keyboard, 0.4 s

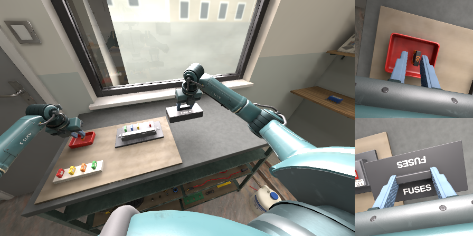R 38 340 513, -11 93 35, 96 0 29, 59. L -498 440 414, -11 93 36, 96 0 29, 24. Base. Camera 506, 0 62 78, 100 0 0

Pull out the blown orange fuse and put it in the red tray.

R> x10 L> d39 r25 s60 k1
